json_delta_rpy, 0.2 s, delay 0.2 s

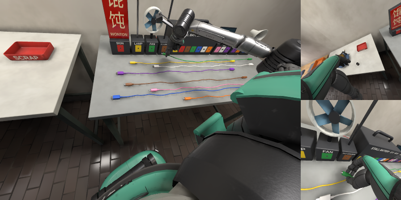R 542 -473 62, 12 8 -99, 57 -82 0, 6, tips 14 35 124, 24 57 125, 5 56 125, -10 41 57, -22 41 52. L 410 259 440, 0 0 -100, -100 0 0, 96, tips 15 12 123, 21 -106 124, 4 -106 125, -13 -107 122, -28 -104 102. Base. Head -34 46. Camera 155 -45 385, 41 -39 -82, -55 -82 12

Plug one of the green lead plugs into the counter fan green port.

{"right": {"position": {"x": -9.4, "y": 27.9, "z": 4.6}, "rotation": {"roll": 1.5, "pitch": 0.8, "yaw": -14.0}, "grip": 0.00}}
